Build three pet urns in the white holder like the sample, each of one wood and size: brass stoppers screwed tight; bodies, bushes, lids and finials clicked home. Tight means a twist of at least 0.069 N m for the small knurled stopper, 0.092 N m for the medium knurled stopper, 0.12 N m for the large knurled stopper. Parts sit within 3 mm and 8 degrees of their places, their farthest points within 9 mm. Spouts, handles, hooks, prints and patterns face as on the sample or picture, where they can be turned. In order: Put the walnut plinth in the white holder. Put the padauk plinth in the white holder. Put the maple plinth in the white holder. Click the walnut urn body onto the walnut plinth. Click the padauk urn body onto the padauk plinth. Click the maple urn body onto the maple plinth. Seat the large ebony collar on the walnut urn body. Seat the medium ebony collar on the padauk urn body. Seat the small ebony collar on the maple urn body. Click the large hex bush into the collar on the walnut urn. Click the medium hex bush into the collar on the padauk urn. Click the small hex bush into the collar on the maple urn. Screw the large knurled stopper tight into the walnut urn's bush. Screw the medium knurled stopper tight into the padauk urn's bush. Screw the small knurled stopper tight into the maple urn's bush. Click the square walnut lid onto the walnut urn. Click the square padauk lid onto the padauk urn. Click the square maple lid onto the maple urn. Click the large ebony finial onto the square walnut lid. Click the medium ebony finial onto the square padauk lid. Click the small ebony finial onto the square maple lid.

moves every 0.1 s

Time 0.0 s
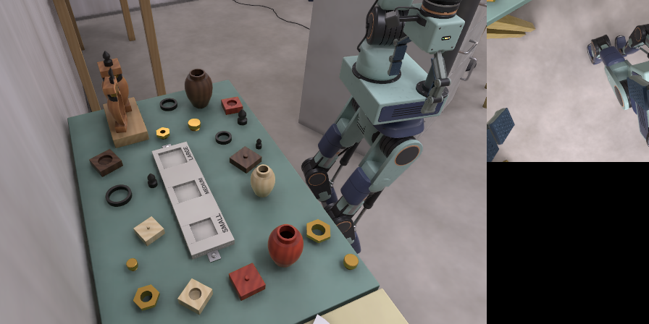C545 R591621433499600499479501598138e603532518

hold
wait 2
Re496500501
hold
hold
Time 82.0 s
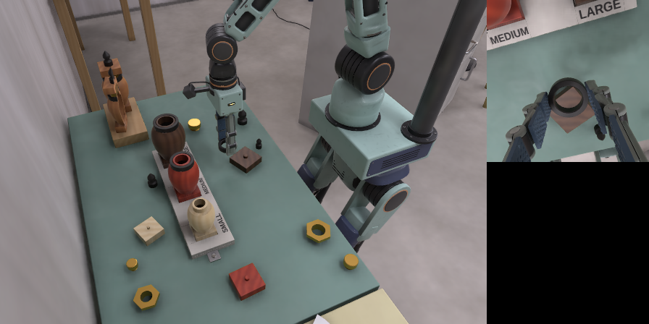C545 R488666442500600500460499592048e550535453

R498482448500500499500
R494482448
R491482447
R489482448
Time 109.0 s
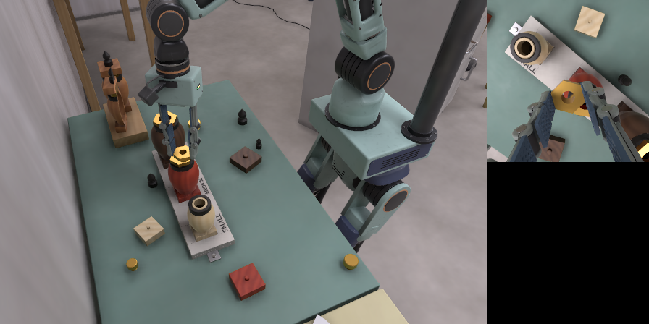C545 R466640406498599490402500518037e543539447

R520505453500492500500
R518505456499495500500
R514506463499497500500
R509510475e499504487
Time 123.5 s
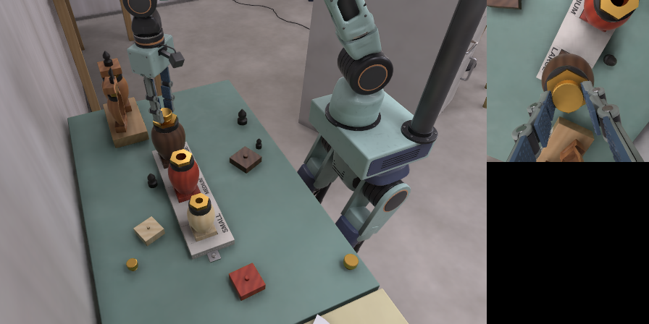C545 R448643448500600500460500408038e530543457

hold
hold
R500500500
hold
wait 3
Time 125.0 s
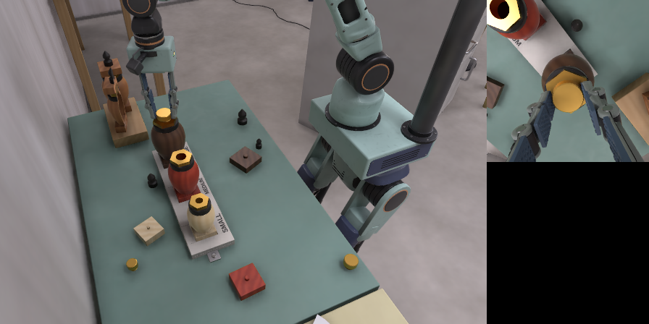C545 R448643448499600500401500510038e531543452

R500502500500555499500
R500502499500556499500e500502487
R501503499500555499500
R501503499500555499500
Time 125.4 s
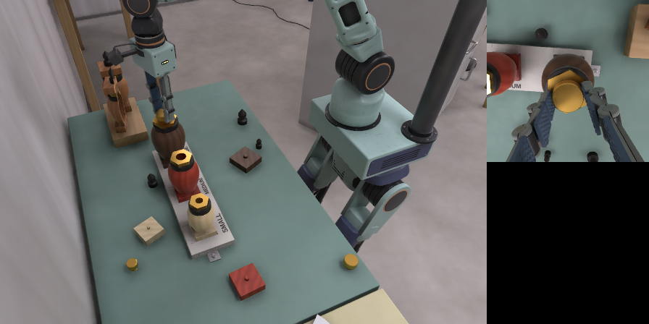C545 R448643448499600500440499580038e532543447

R501502499500556499500
R500502499500556499500
R500502499499555499500
R500502499499555499500
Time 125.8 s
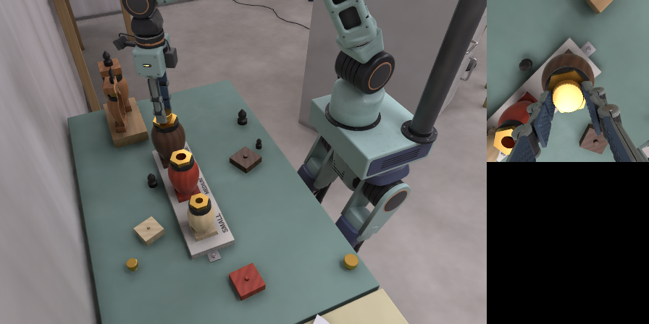C545 R448643448499600500519500598038e532544443

R500502499500555499500e498506485
R500502499500556499500
R500502499500555500500
R500502499500555500500
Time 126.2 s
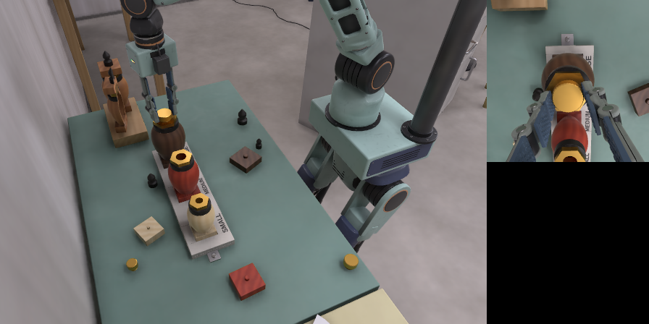C545 R448643448500600500586500552038e532546437

R500502499500556500500
R500502499500555500500e498508482
R500502499500555499500
R500502499500555499500
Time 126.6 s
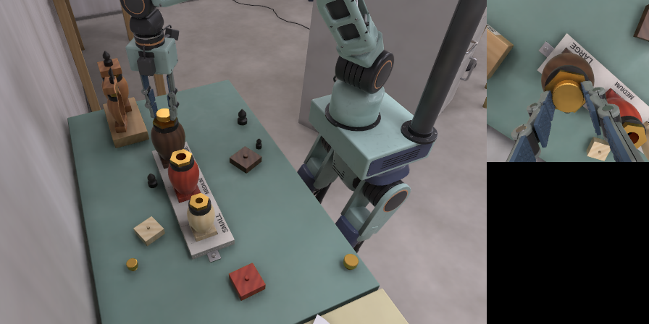C545 R448643448500600500596500472038e531549430

R500502499500554499500
R501503499500556499500
R501503498500552499500
R500502498500533499500
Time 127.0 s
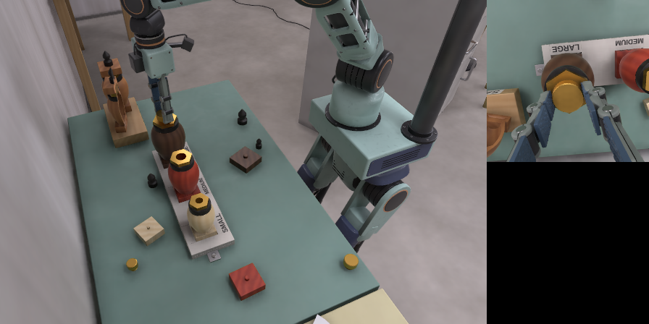C545 R449643448499600501549501413038e531553423

R500502498
hold
hold
R500500500500500500500
hold
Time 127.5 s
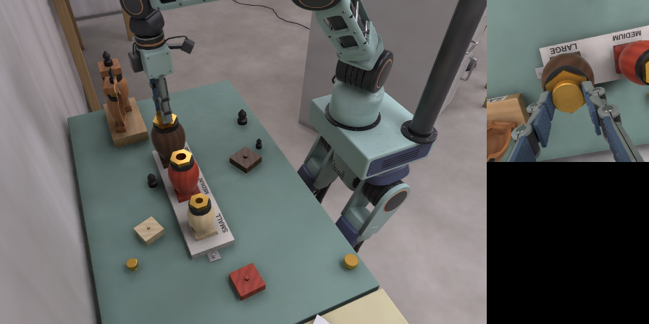C545 R448643448499600501546501411038e531554422

hold
hold
R500501499500498500511
R500502499499492500500
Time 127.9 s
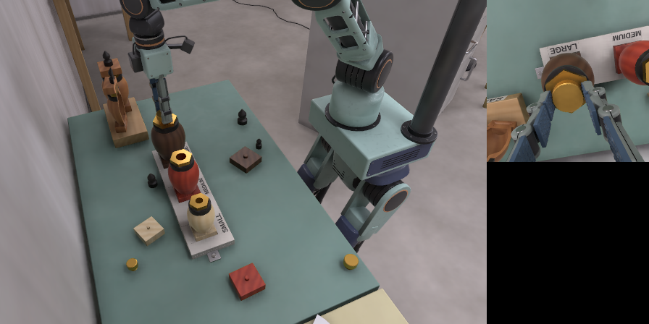C545 R448643448499600501546501411039e531554422

R500502500499474500500
R500501501500455500500
R501500500500446500500
R500499500500444500500
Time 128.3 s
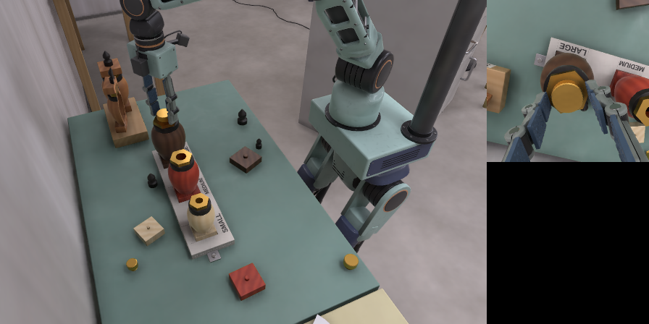C545 R449644448500600500582500442050e531551428

R500499500500444500500
R500499500499445500500
R500500500499445500500
R500500501499446501500
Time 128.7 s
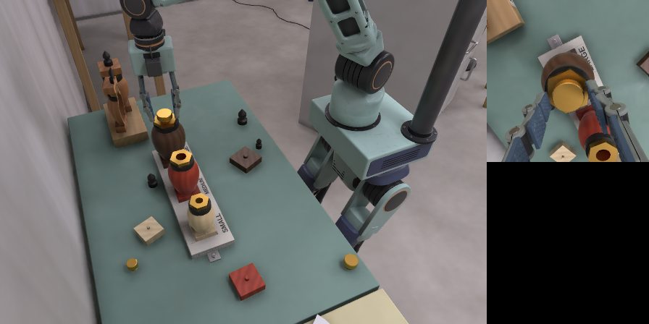C545 R448644448500600500595500532050e531547436

R500500500500445501500e502495511
R501499500500445500500
R500499499500445500500
R500500501499445500500
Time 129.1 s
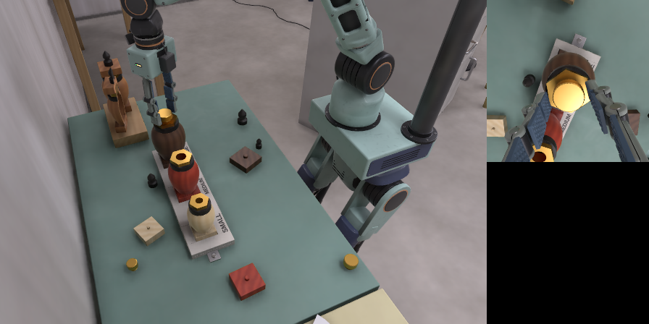C545 R448643448500600500540500592050e532545441

R500500501499445500500
R500500500500445500500
R500500500500445501500
R500500500500445501500
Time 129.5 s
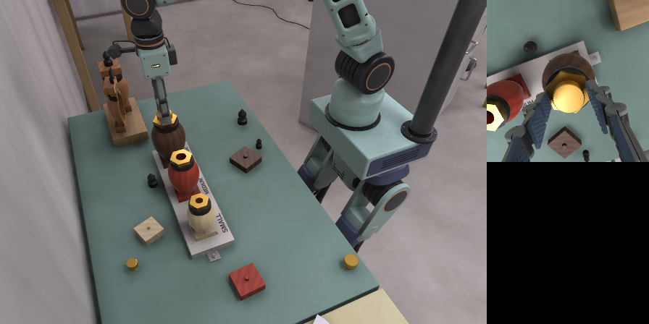C545 R448643448500600500459500591050e531544447

R500499500500445500500
R500499500500445500500
R500500500499445500500e500499507
R501500500499444500500
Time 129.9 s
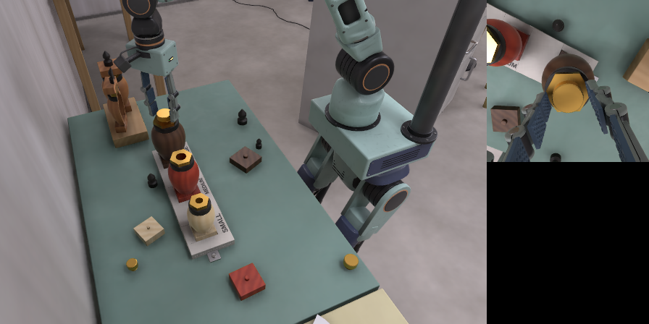C545 R448643448500600500405500531050e531543451

R500500500500444500500
R500500500500447500485
R500500500500460500500
R500500500500480501500
